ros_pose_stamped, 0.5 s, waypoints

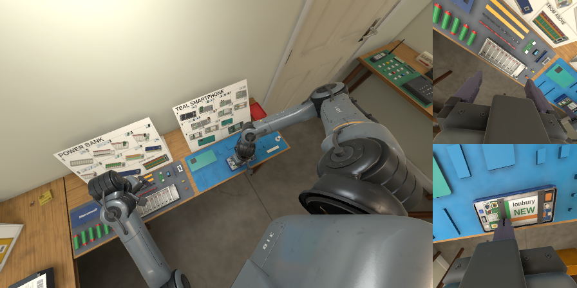R 260 -338 45, 0 0 -100, -43 -90 0, 3. L 495 87 221, 0 0 -100, 0 -100 0, 94. Base. Head -52 66. Camera 197 -47 901, 25 -32 -91, -79 -62 0
right_pose: {position: {x: 0.2597, y: -0.3379, z: 0.0453}, orientation: {x: 0.976, y: -0.218, z: 0.001, w: 0.000}}
right_gripper: {position: 0.0025}
left_pose: {position: {x: 0.4953, y: 0.0867, z: 0.2213}, orientation: {x: 1.000, y: 0.000, z: 0.000, w: 0.000}}
left_gripper: {position: 0.0940}
base: {forward: 0.0000, left: 0.0000, turn_left: 0.000}
head: {pan: -0.906, tilt: 1.152}

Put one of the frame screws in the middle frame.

right_pose: {position: {x: 0.2606, y: -0.3380, z: 0.0425}, orientation: {x: 0.976, y: -0.218, z: 0.001, w: 0.000}}
right_gripper: {position: 0.0007}
base: {forward: 0.0000, left: -0.0001, turn_left: 0.000}
